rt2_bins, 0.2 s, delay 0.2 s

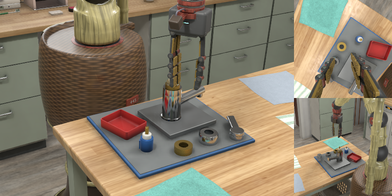R 556 -190 217, 1 -1 -100, -97 -26 -1, 45. Camera 1138 -1024 674, -58 68 -45, 76 65 2

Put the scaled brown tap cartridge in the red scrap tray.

0 99 153 121 127 127 114 168
